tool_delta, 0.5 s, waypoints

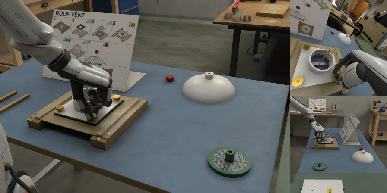R -174 456 766, -2 100 -2, 88 3 47, 0, tips 7 52 176, 37 77 178, 10 63 99, -14 59 88, -31 57 79. Base. Camera 526, -2 47 88, 100 4 0

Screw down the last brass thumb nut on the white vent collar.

R500500500500500500501t515507496i491494496m500500500r500500500l500500500 B500500500
